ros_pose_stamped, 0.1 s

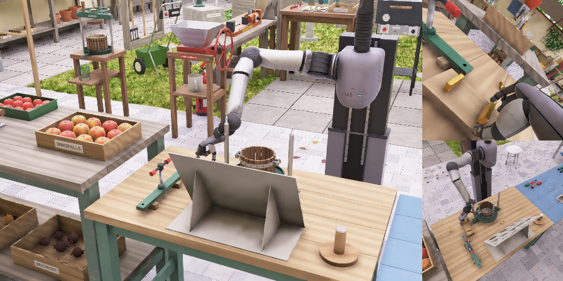R 452 -499 54, 18 0 -98, -1 -100 0, 32, tips 13 9 105, 13 70 105, 5 37 62, -8 34 56. Base. Camera 2060 315 938, -82 -40 -40, -43 90 -2
pose: {position: {x: 0.4524, y: -0.4991, z: 0.0542}, orientation: {x: 0.996, y: -0.007, z: 0.088, w: 0.001}}
gripper: {position: 0.0316}
thumb: {thumb_x: 0.0129, thumb_y: 0.0089, thumb_z: 0.1047}
index: {index_x: 0.0131, index_y: 0.0698, index_z: 0.1053}
middle: {middle_x: 0.0052, middle_y: 0.0365, middle_z: 0.0621}
ring: {ring_x: -0.0084, ring_y: 0.0338, ring_z: 0.0557}
base: {forward: 0.0000, left: 0.0000, turn_left: 0.000}

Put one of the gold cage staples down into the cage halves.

pose: {position: {x: 0.4524, y: -0.4992, z: 0.0541}, orientation: {x: 0.996, y: -0.006, z: 0.087, w: 0.001}}
gripper: {position: 0.0172}
thumb: {thumb_x: 0.0129, thumb_y: 0.0209, thumb_z: 0.1047}
index: {index_x: 0.0131, index_y: 0.0578, index_z: 0.1053}
middle: {middle_x: 0.0052, middle_y: 0.0365, middle_z: 0.0619}
ring: {ring_x: -0.0084, ring_y: 0.0338, ring_z: 0.0558}
base: {forward: -0.0001, left: -0.0001, turn_left: 0.000}
